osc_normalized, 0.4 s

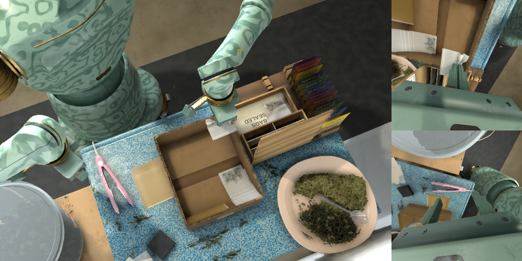R 394 -252 214, -6 0 -100, -100 -8 6, 72. L 553 95 145, 11 -5 -99, -90 41 -12, 2. Base. Camera 795 -219 1147, -25 23 -94, 72 69 -2

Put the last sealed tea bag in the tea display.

[0.000, 0.000, 0.000, 0.000, 0.000, 0.000, -0.32, 0.095, 0.527, -0.095, -0.060, -0.147, 0.023, 1.00, 0.000, 0.000, 0.000]
